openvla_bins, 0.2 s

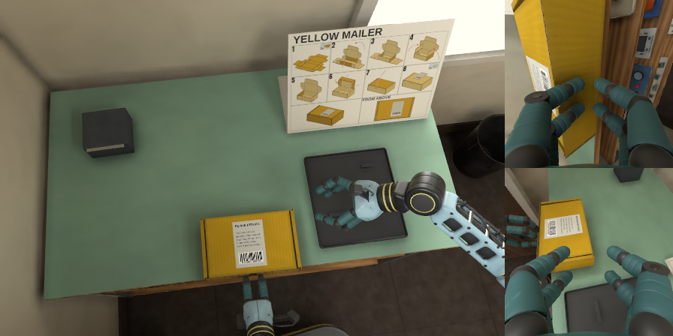R 166 84 934, -77 16 61, 6 -95 32, 44, tips 19 -30 131, 19 30 131, -19 29 132, -19 -30 131. L 4 289 1023, -10 -51 85, 6 85 52, 11, tips 19 14 131, 19 -13 131, -19 -13 131, -19 14 131. Base. Camera 1104, 1 -32 -95

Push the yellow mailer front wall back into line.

128 128 128 128 128 128 99 128 128 128 128 128 128 128 128 128 128 128 128 126 113 133 128 128 128 28 128 128 128 128 128 128 128 128 128 128 128 128 128 128 128
